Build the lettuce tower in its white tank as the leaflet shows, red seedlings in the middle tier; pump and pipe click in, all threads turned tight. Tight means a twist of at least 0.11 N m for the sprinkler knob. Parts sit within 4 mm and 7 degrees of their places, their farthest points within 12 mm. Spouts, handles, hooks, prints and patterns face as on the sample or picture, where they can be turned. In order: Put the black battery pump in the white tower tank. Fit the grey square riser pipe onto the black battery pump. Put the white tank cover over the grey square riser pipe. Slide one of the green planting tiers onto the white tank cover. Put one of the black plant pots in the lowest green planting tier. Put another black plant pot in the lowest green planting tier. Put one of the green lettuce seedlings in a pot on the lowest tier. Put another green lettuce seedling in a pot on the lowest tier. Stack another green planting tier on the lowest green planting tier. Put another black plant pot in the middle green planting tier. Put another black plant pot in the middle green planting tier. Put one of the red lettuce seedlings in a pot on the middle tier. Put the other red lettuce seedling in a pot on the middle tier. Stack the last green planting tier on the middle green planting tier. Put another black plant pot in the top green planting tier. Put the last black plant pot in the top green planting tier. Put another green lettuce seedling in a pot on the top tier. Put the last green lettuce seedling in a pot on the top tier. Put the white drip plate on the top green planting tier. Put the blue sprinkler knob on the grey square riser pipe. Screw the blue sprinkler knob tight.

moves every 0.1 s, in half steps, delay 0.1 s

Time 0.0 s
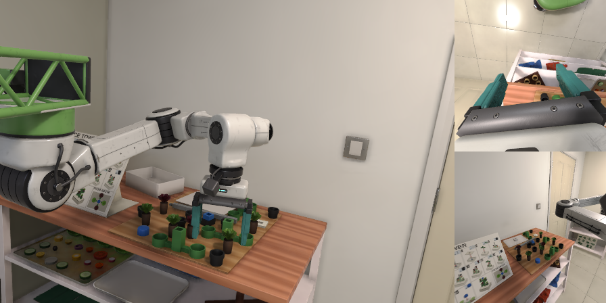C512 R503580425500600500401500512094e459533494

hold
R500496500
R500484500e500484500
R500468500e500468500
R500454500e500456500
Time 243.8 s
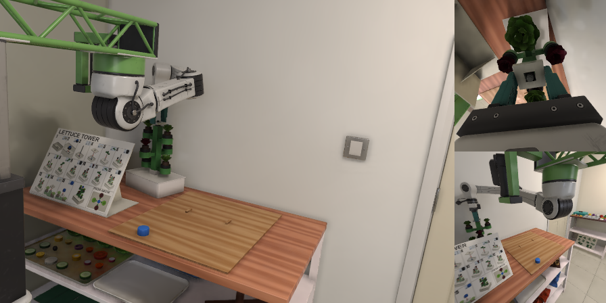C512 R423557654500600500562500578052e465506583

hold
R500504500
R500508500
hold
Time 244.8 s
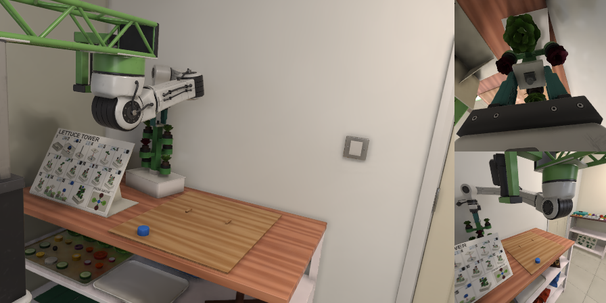C512 R423559654500600500562500578054e465507583

hold
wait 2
R498496499
R498484499e500488500
R500468500e500472500
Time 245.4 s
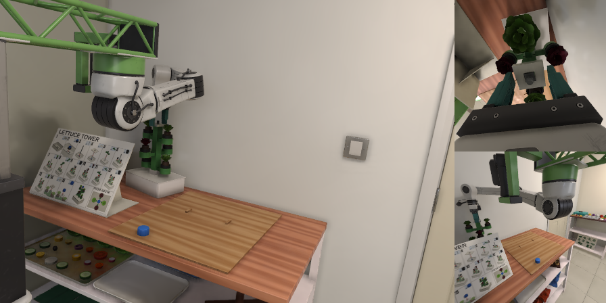C512 R423558654500600500562500578063e465506583

R500454500e500456500
R501446498e498450499
R501450498e498454499
R500458500e500462500
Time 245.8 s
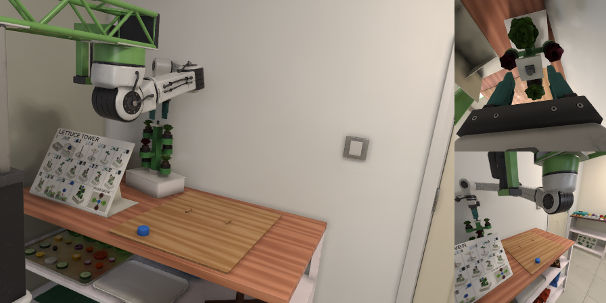C512 R423550654500600500562500578063e465499583

R500458500e499460502
R498458499e500460500
R498460499e500460500
R500466500e502462501
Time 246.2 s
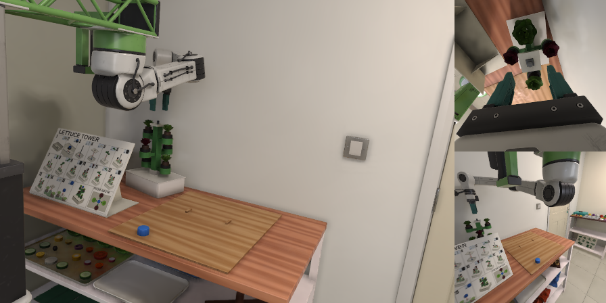C512 R423540654500600500563500578063e464490583

R501474498e502468501
R501488498
hold
hold
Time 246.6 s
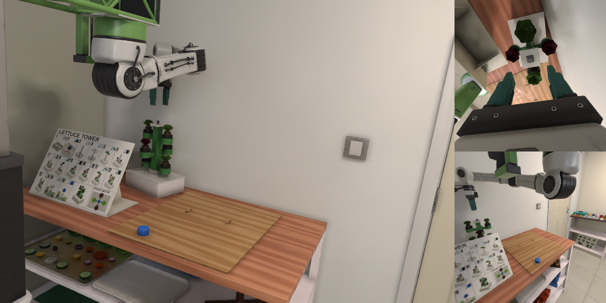C512 R423535654500600500562500578063e465484583

hold
hold
R500486500500502500500
R501472498500506500493
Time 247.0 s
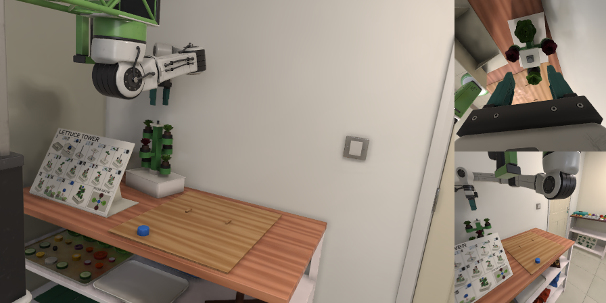C512 R423535654500600500563500578063e465484583

R509452494500514500500
R521444488500518500500
R537458475500522500500
R553488459500524500500
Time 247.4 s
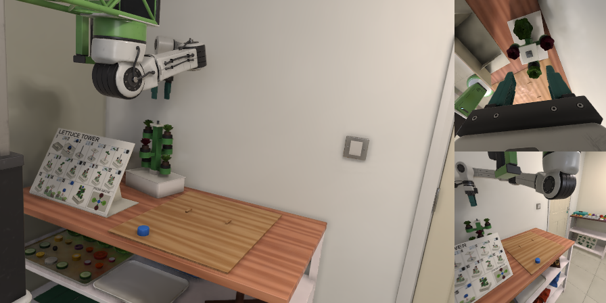C512 R425527653500600500569500572055e465480582

R559522444500530500500
R557546430500534500500
R545558422499536502500
R536562418499536502500
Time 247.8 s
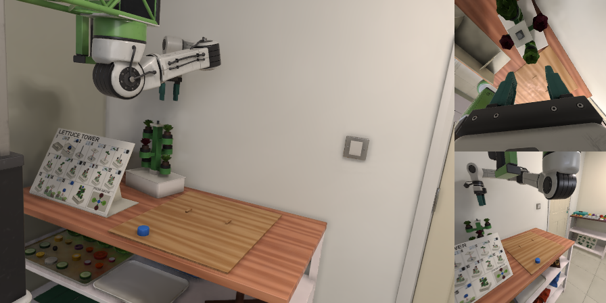C512 R438531640500600500585500553056e485481568

R524562417498538499500
R520560416498538499500
R514558417499538502500
R512556418499538502500
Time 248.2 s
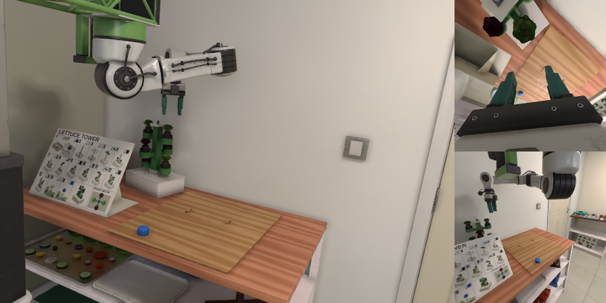C512 R443545622500600500596500528056e497485556

R507554417500538500500
R504554417500538500500
R504554417499538502500
R502552418499538502500
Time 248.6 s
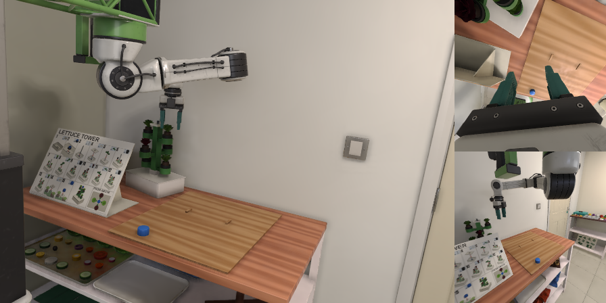C512 R445555606500600501600500503056e503487548

R499552418498538499500
R498552420498538499500
R496552419500538500500
R496552416500538500500e523532457
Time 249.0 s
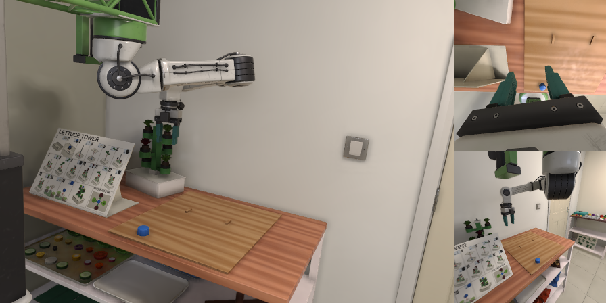C512 R445567589500600500597500475056e508490539

R494554418500538500500e518538461
R494554418499538502500
R493556417499538502500
R493556417500538500500
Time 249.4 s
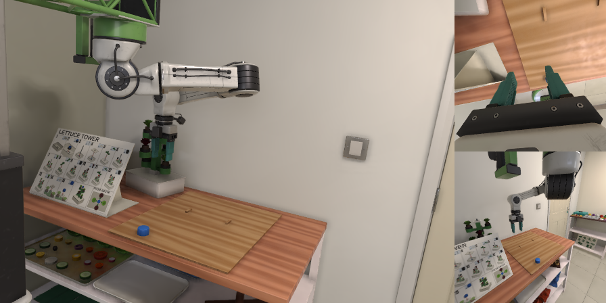C512 R444579571500600500586501449056e512498530

R491560415498538499500
R491562415498538499500
R491566415500538500500
R490570417500538500500
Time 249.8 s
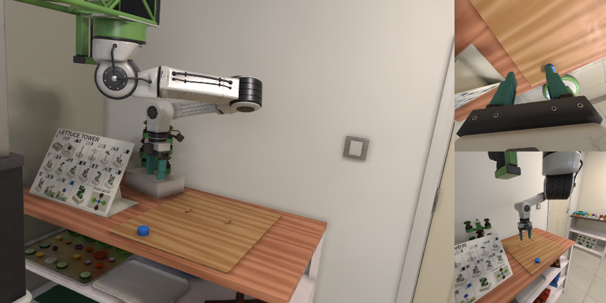C512 R442592553500600500569500427056e514509521

R490574420498536499500
R490578427498534499500
R494580439500530500500
R495576455500524500500
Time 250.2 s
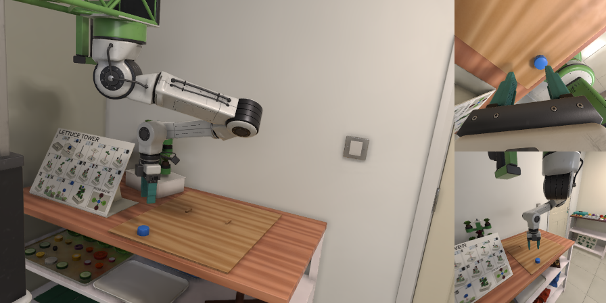C512 R440610535500600500544500410056e513529502

R497560473498516499500
R499542487498508499500
R501520496500504500500
hold
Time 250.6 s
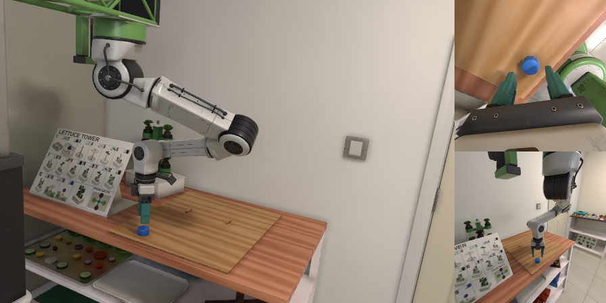C512 R439622530500600500535500406056e510536496

hold
hold
hold
R500510500
R500522500
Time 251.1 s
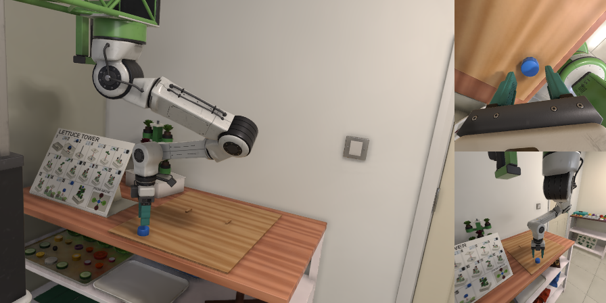C512 R439622530500600500534500406056e510536496

R500532500
R500536500
R500530500
R500520500
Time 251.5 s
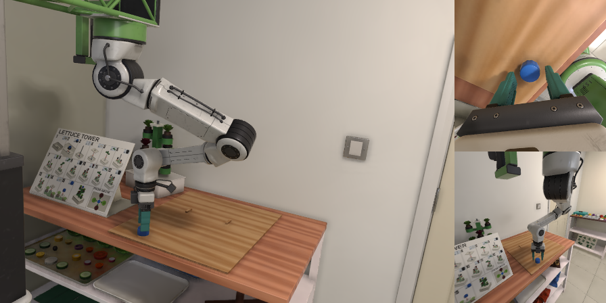C512 R439629530500600500534500406056e509540496

R500510500
hold
hold
R498500499500500500479
hold
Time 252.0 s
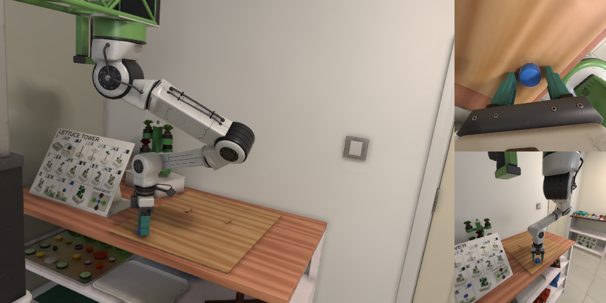C512 R439631530500600500534500406056e509540496

hold
hold
hold
hold
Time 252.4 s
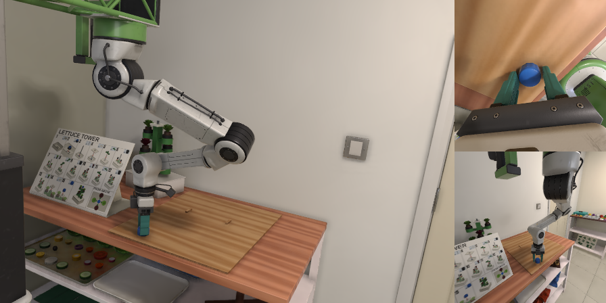C512 R439631530500600500534500406040e508541496

hold
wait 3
R500484500
R500466503500498500500e509476509
R500442507500490500500
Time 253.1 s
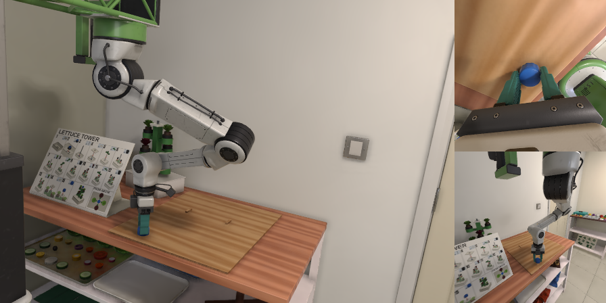C512 R439629530500600500534500406039e509538497

R497424515500480500500
R496414534500474500500
R494412554500470500500
R490414569499466502500e508442593
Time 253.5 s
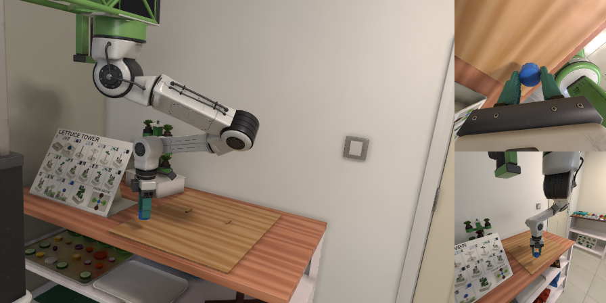C512 R439615533500600500546500411039e512531503

R489420575500464500500e503436600
R488424582500464500500
R489428585500462500500
R489430585500462500500
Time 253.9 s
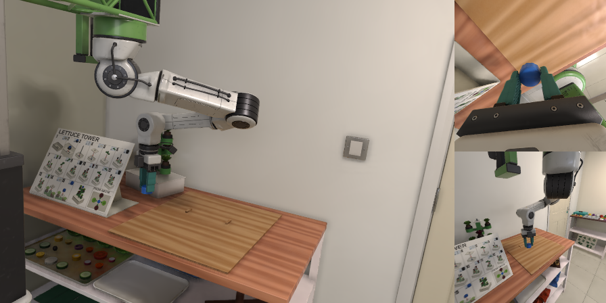C512 R437595551500600500569500428039e512514528

R489434585502462501500
R489438585502462501500
R489440585500462500500
R487440584500462500500
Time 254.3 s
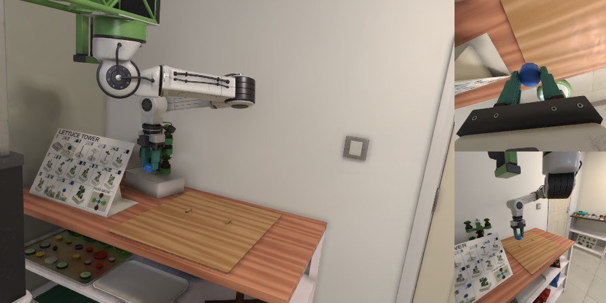C512 R434582569500600500587500450039e508502541

R487442584500462500500
R489444585502462501500
R491446586502462501500
R491446586500462500500
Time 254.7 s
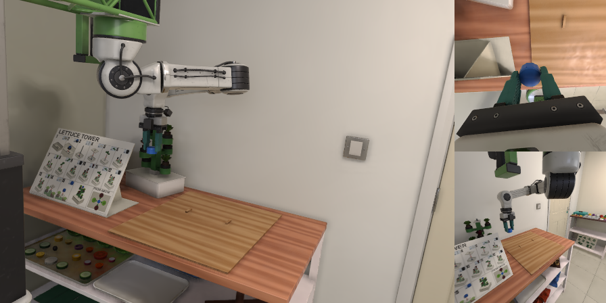C512 R432569588500600500597500477039e503495550

R488448587500462500500
R488450590500462500500
R489450592502462501500
R488450594503462500500
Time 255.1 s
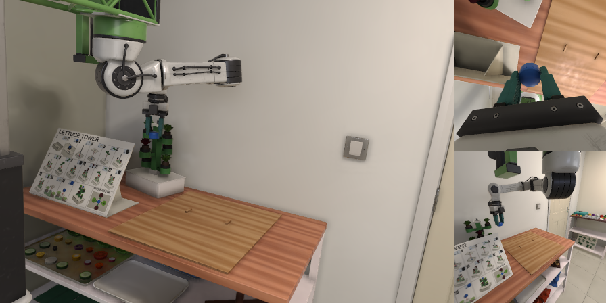C512 R430560604500600499600500501039e497491558

R486450596501462498500
R487454598501462498500
R487458601500464500500
R486462603502466501500
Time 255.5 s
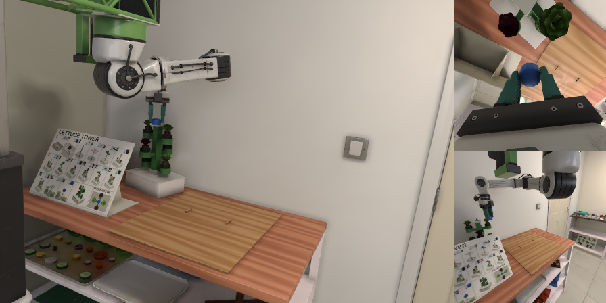C512 R427548628500600499595500532039e484487571

R486470603503466500500
R488488597501470498500
R490506584501476498500
R495522555503484500500
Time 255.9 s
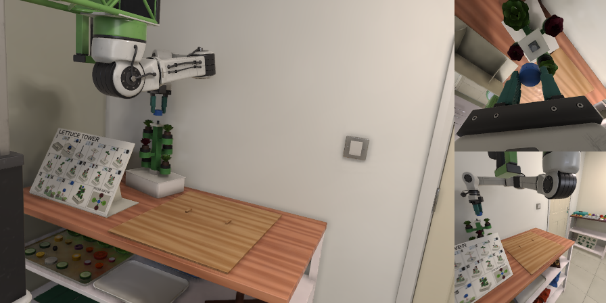C512 R424543649500600499585501553039e468488582

R498526528503492500500
R500520507
hold
R501502498500500500500
